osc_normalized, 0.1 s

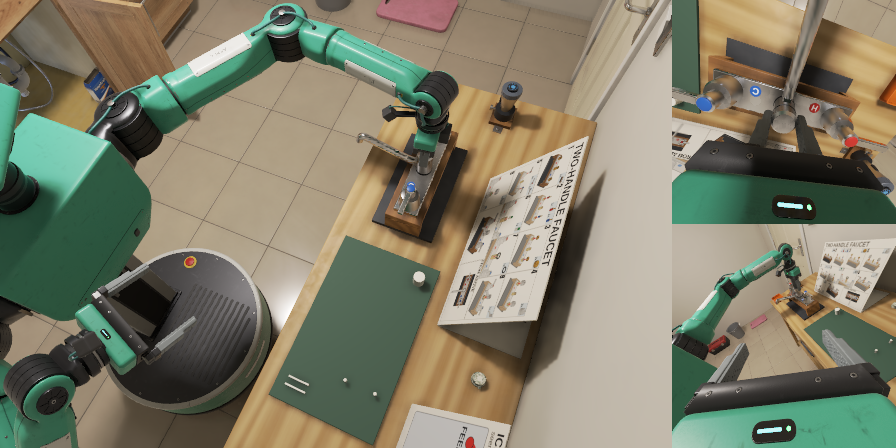R 389 -54 1180, 27 90 -35, 91 -36 -23, 110. L 659 515 950, 0 -1 -100, -10 100 -1, 36. Base. Camera 798 -145 1937, -24 38 -90, 91 40 -7

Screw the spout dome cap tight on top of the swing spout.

[0.000, 0.000, 0.000, 0.000, 0.000, 0.000, -1.00, 0.000, 0.000, 0.000, 0.002, -0.005, 0.005, 0.15, 0.000, 0.000, 0.000]
